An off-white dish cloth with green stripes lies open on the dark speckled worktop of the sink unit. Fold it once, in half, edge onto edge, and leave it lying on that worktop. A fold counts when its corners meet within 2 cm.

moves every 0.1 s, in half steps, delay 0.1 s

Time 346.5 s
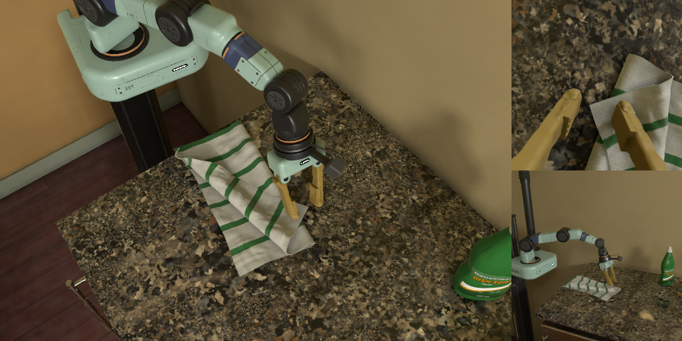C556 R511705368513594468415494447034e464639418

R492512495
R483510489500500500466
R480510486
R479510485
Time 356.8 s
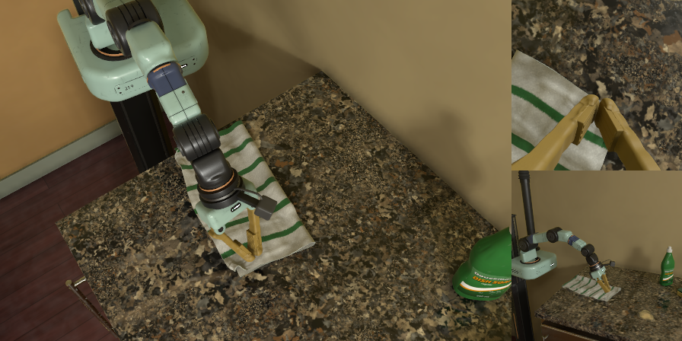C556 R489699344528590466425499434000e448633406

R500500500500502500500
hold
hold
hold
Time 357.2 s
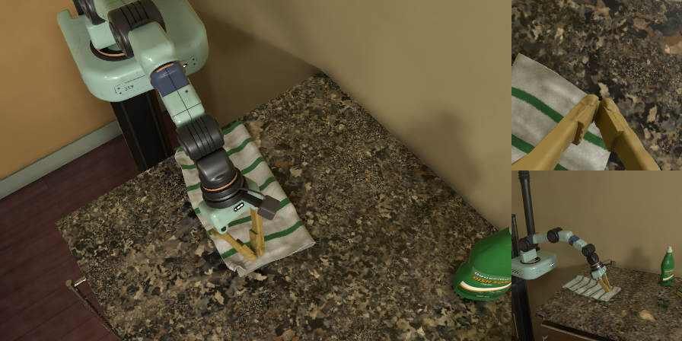C556 R490699344528590466424499435000e448634406

R494486513503506501500
R487472528505512502500
R482470548508520503500
R478478564510526505500
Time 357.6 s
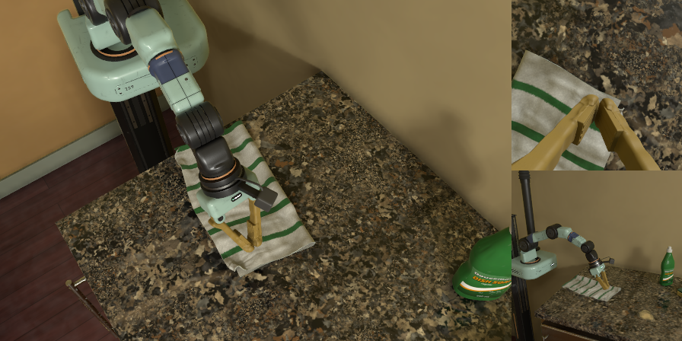C556 R488695348525591466420500439000e448629409

R476488576512530504500
R474496583515532505500
R471500586515532505500
R470500589515532505500
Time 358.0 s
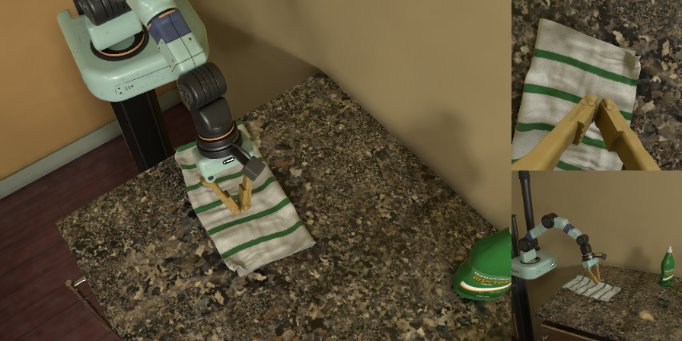C556 R483693364515594470409502459000e446617418

R468500589515532505500
R466502590515530505500
R465502588515530505500
R464504585515532505500
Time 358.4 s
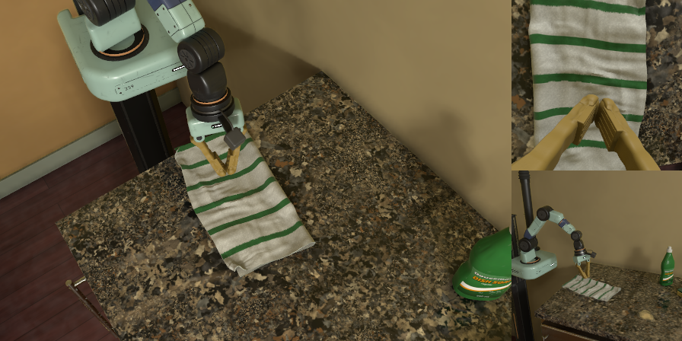C556 R475693385506597477401502483000e443607429

R465512576513530506500
R468520566513526506500
R473522553510522505500
R480518538508516503500
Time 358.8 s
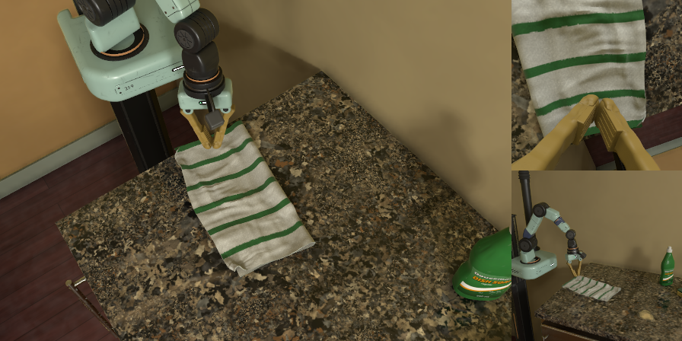C556 R469695398499599483400499501000e441604434

R489510521505508502500
hold
R498502501502500499500
hold
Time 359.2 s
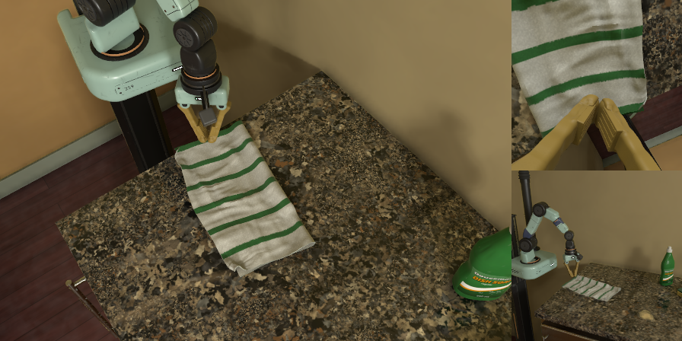C556 R467697402497599486400498506000e441604435

R500500500
R500498500
R489498498500504500500
R475498497500508500500
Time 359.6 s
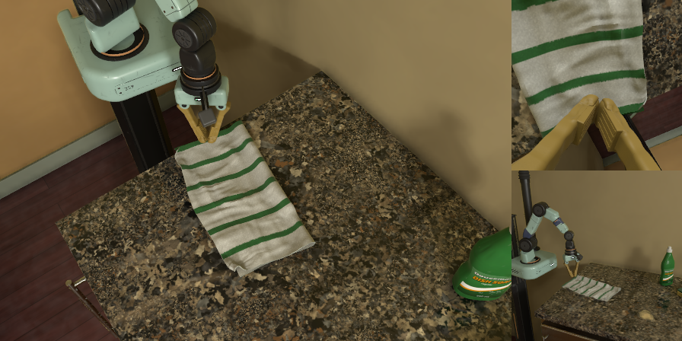C556 R466697402497599486400498507000e440604435

R464502495500512500500
R459506494500512500500
R466512494500510500500
R475518497501508502500
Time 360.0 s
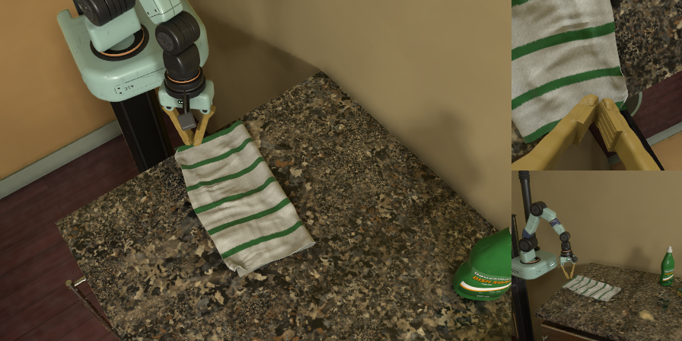C556 R459698401497599486401499515000e437603435

R487534499501506502500
R496546500
R498542501
R498528501500500500522
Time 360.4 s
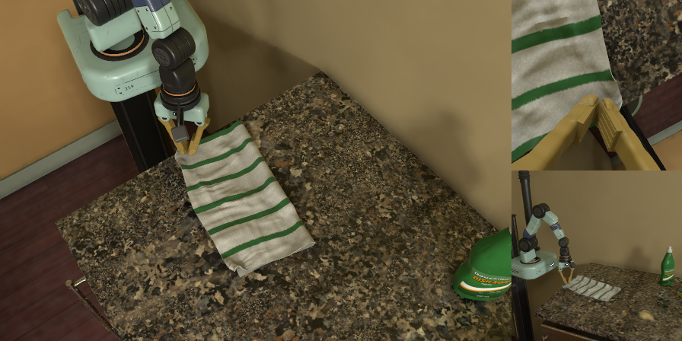C556 R457706401496599487402498518000e440605431

R496514501
R494504500500500500536
R487502501
R481504501
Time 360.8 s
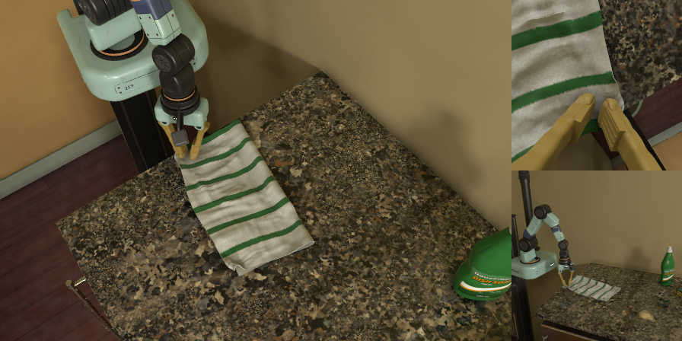C556 R455707401496599487402498518029e440606429

R485508499
R485508501501500502500
R487508501
hold
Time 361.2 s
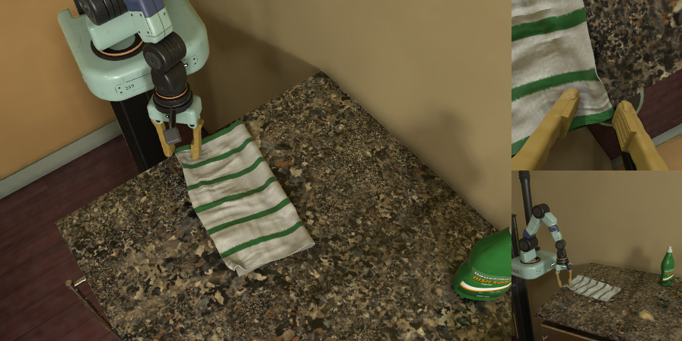C556 R453707402498599486402500518036e438605430

hold
hold
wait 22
R496504500501500504508
R493498498501500504519
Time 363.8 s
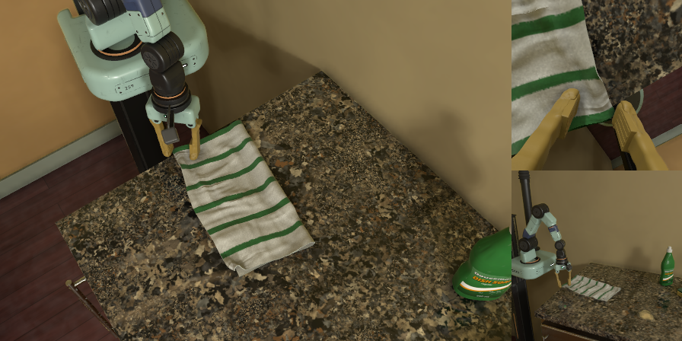C556 R453707402498599486402500518036e438605430

R489492500
R487484501501498502527
R492468501501496502500
R500452500499494503533
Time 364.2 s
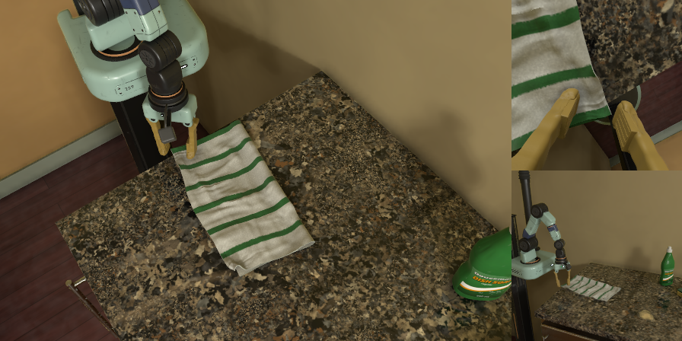C556 R451705402497599487402499517055e436603433

R512440504498492501500
R523434510500490500513
R541438518501488502500
R554446524501488502507
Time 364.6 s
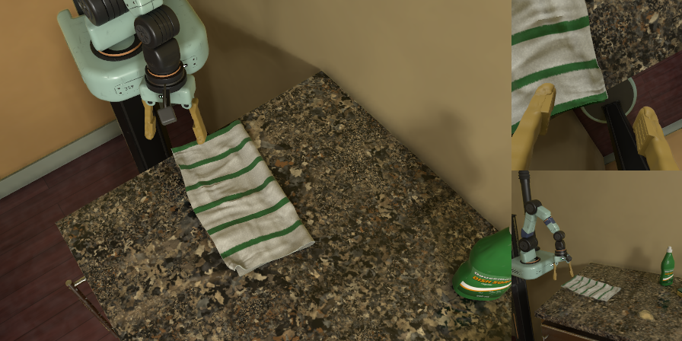C556 R453694403497599486401499512090e431600440

R556462528502490499500
R551474526502494499503
R540484519502496499500
R531492514
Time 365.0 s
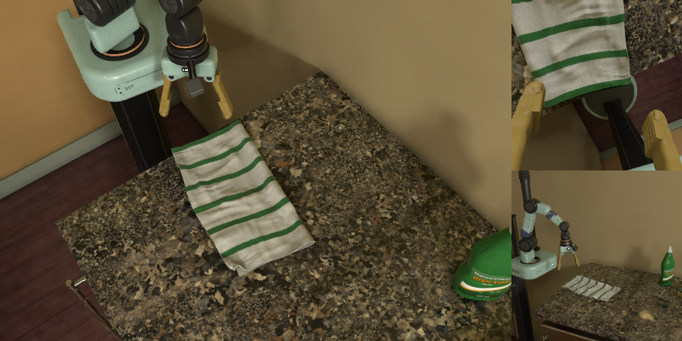C556 R464685408497599486400497505100e432600443

R516496509
R505498502499498498500
R500500500
hold
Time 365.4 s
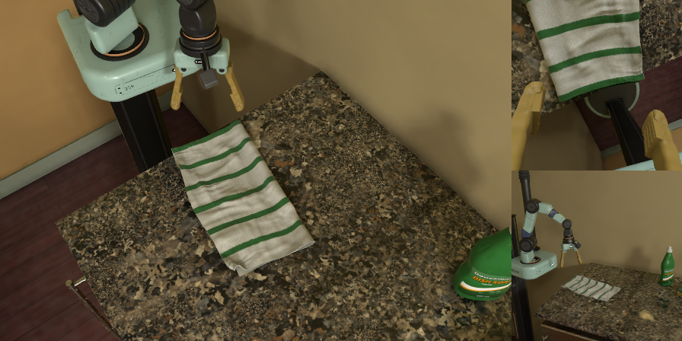C556 R468683410498599486400498504100e433600443

hold
hold
hold
hold
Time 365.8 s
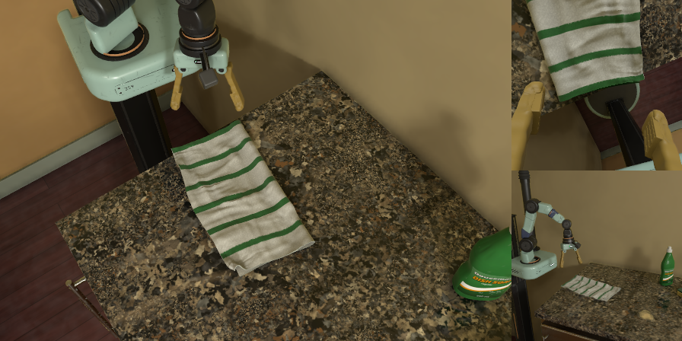C556 R468683410498599486400498503100e433600443

hold
hold
hold
hold
